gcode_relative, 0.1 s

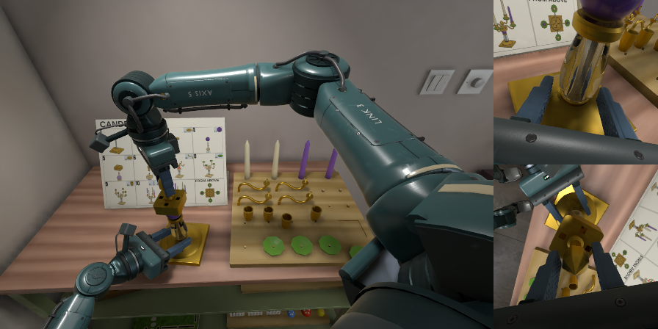R 504 -112 232, 0 0 -100, 100 3 0, 39. L 502 -107 44, 28 -90 -33, -96 -29 0, 54. Base. Head -35 37. Camera 99 -50 567, 65 -46 -61, -58 -81 0

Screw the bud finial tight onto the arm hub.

T1 G91 G1 X0.0 Y0.0 Z0.0 A0.0 B0.0 C11.9 S38.6
T2 G91 G1 X0.0 Y0.0 Z0.0 A0.0 B0.0 C0.0 S54.2
